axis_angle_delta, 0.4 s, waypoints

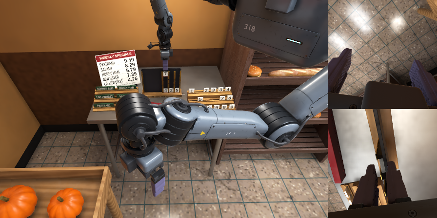R -7 -593 217, 0 0 -100, -65 -76 0, 18. L 568 -3 392, 0 0 -100, 0 -100 0, 94. Base. Camera 696 232 857, -47 -57 -68, -76 65 -2

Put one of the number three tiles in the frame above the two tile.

right position: -0.4 0.4 0.6; rotation: -0.69 0.72 0.06 0.1; gripper: 2.2
left position: -0.1 0.0 0.0
base: 0.0 0.0 0.0
